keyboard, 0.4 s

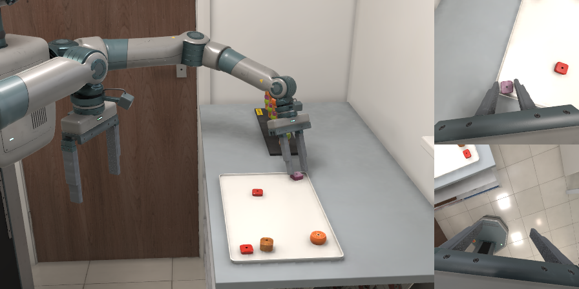R -260 569 1068, 0 100 0, -41 0 -91, 128. L 250 787 1565, 19 92 -36, -88 0 -47, 41. Base. Camera 1644, 0 41 91, 100 0 0

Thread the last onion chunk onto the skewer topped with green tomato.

L> a1 f4
